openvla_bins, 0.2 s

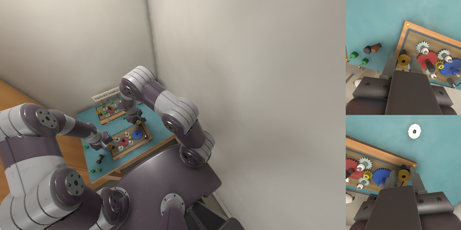R -238 54 795, -1 52 85, 43 -77 47, 36. L -388 190 709, 0 52 86, 76 -56 34, 36. Base. Camera 770, 0 -52 -85

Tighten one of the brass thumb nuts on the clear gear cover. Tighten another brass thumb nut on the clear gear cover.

128 128 128 128 83 55 98 128 128 128 128 83 55 98 128 128 128
